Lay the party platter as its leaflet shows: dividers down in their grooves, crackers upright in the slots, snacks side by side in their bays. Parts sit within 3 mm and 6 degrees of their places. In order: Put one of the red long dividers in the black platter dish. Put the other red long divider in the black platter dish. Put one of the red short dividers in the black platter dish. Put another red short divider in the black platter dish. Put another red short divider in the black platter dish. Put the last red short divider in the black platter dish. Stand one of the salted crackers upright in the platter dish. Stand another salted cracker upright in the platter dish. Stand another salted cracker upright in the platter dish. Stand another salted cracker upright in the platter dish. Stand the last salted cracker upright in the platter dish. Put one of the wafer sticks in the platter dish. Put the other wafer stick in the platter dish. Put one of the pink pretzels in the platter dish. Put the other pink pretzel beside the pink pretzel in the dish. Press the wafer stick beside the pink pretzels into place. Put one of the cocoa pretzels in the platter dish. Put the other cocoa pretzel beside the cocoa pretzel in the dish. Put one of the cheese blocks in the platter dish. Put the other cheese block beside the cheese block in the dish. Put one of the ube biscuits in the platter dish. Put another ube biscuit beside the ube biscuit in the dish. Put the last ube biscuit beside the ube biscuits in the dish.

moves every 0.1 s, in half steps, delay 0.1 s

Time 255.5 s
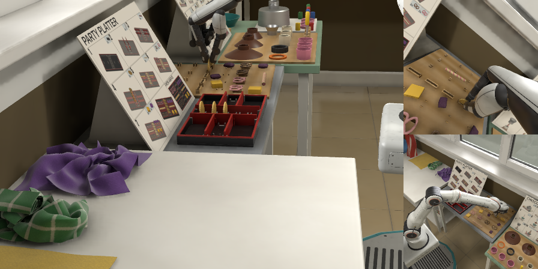C521 R500620728500600499401500514000t521552677i524572678m509561603r486557591l470556582e599519659

Ri501493497m500500495r500500496l501501496
hold
R503498499m500500496r500501496l500501497
Rm500500496r499501496l500501497
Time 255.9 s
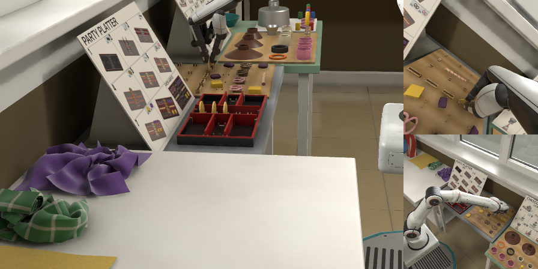C521 R500620728500600499401500514000t521552677i524572678m509561597r486557587l471557578e599519659

hold
Rm500501496r499501496l500501497
hold
R503496499
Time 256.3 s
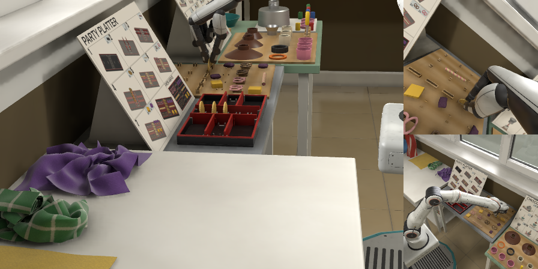C521 R500620728500600499401500514000t521552677i524572678m509561592r486558583l470558574e600519659

R503492499m500502498r500502498l500501499
R503474495
R503446488
R506432466
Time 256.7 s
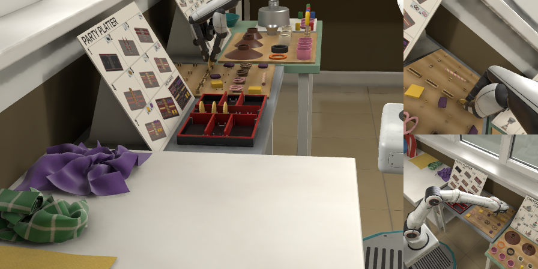C521 R500618728500600499401500514000t521552677i524572678m509564589r486560580l469559572e600518658

R511436435502502501500
R515456410
R517478397500504500500
R517496392500504500500
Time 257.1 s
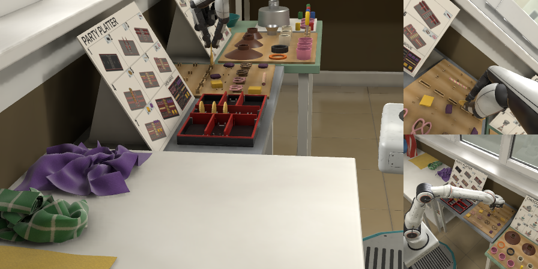C521 R502606715498600500401498515000t521552677i524572678m509564589r486560579l469559572e608511647

R517500389499504502500
R518498390
R519498389500502500500
R518498390500504500500
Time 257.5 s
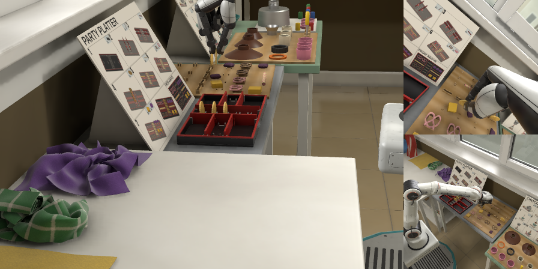C521 R505605692497600500402497519000t521552677i524572678m509564589r486560579l469559572e618505633

R517498392499504502500t503515496i501494498r500501500
R518500390
R518500390497502501500
R517498392497502501500
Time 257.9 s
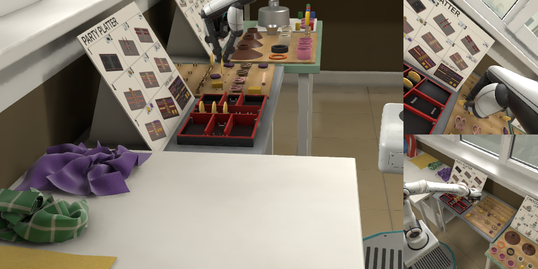C521 R509605668496600502402496522000t521552677i524572678m509564589r486560580l469559572e630502623

R517498392499502502500
R517500389499504502500
R518500388497504501500
R516510394497502501500
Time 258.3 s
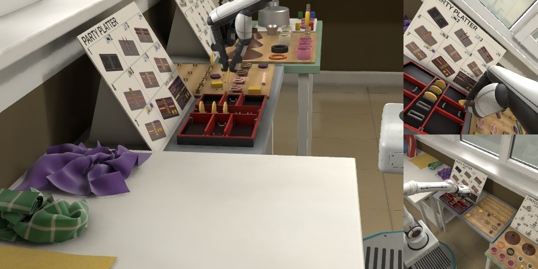C521 R512605644494600503403494524000t521552677i524572678m509564589r486561580l469559572e642503619

R516526405497502501500
R513540425
R509548446
R504540467
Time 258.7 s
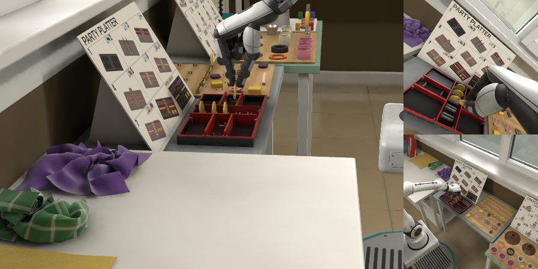C521 R515610624493600503404493526000t521552677i524572678m509564589r486561580l469559572e646503621

R503520488497502501500
hold
Rt503516495
hold
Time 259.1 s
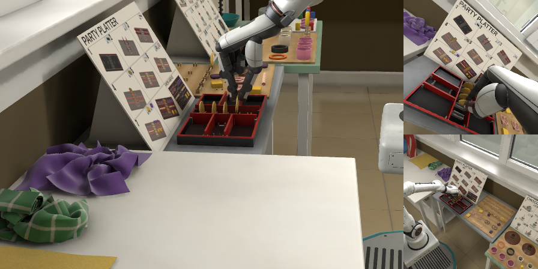C521 R516615620493600502404493527000t521552677i524572678m509564589r486561580l469559572e643503621

hold
hold
hold
R499500502
R500500504
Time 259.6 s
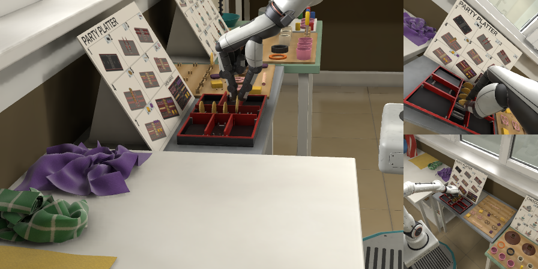C521 R516615620493600502404493527000t521553677i524572678m509564589r486561580l469559572e643503621

hold
hold
hold
R496500500499502490500
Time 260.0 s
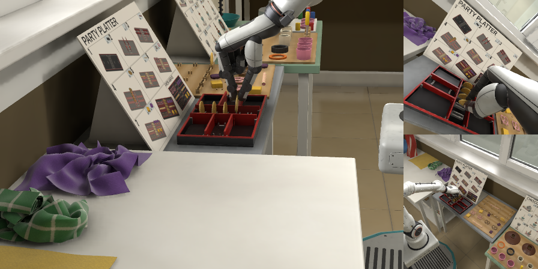C521 R516615621493600502404493527000t521553677i524572678m509564589r486561580l469559572e643503621

R493502500497504482500
R493506500497504486500
R499508502499502494500
R502510501
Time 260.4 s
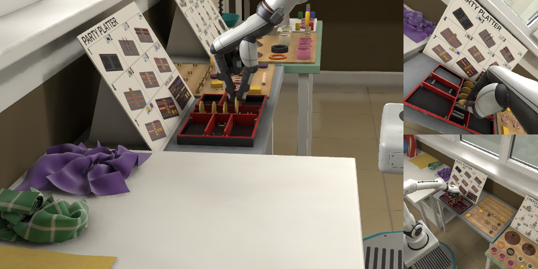C521 R515616620502600501404502529000t521553677i524572678m509564589r486561580l469559572e638502621

R503510499
hold
R502500501
hold
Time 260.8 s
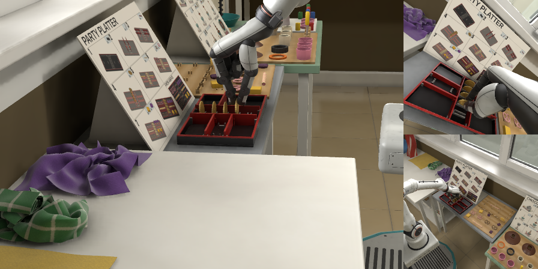C521 R515618620503600501405502530000t521553677i524572678m509564589r486561580l469559572e636502621

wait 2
R500504500
R500508500
R502510501
R502508501
